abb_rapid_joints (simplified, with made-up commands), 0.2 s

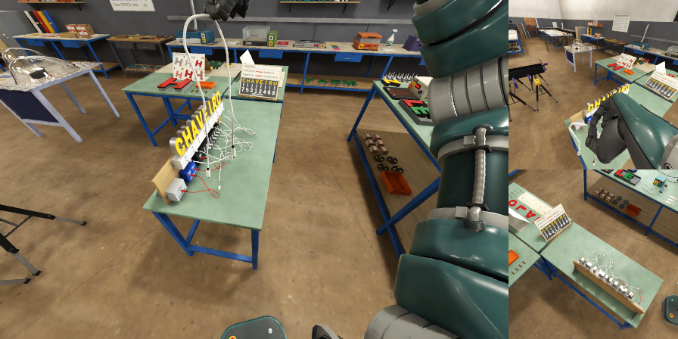R joints 117 41 -66 89 106 -80 57, 502 -23 764, -11 55 -83, 97 25 4, 0, tips 18 37 106, 19 51 108, 6 44 66, -10 42 59, -21 41 54. Torso joints 892. Base. Head -11 46. Camera 132 -19 795, 68 -14 -72, -20 -98 0
MoveAbsJ [116.9,40.5,-65.7,89.5,105.7,-79.8,56.7], v10, fine, tool0;
g_MoveTo 0.0;
Set_thumb [17.8,37.5,106.4];
Set_index [19.4,50.8,108.0];
Set_middle [6.5,44.3,66.4];
Set_ring [-9.8,42.0,59.3];
Set_little [-21.2,40.5,53.9];
Set_torso [892.5];
Set_base [0.0,0.0,0.0];
Set_head [-11.5,45.8];

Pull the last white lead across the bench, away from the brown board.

MoveAbsJ [116.9,40.4,-65.8,89.4,105.7,-79.8,56.7], v50, fine, tool0;
Set_thumb [17.6,40.8,104.6];
Set_index [20.1,46.9,105.4];
Set_middle [6.5,44.4,66.5];
Set_ring [-9.8,42.1,59.3];
Set_little [-20.9,40.5,54.0];
Set_base [6.8,-26.7,3.5];
Set_head [-11.4,45.8];
